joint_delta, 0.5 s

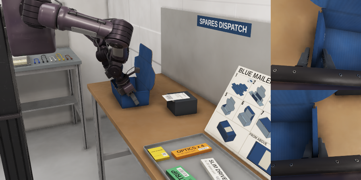R joints 74 22 -113 93 -50 -42 -25, 491 -57 878, 46 -1 -89, -2 -100 0, 10. L joints 66 49 -102 105 -42 -41 -50, 489 181 894, 44 -1 -90, -1 -100 0, 32. Torso joints 858. Base. Camera 32 -1385 1447, 31 89 -34, 94 -34 -3

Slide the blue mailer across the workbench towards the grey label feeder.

R497502487497522502483496 L507499497483517523461499 B500500500
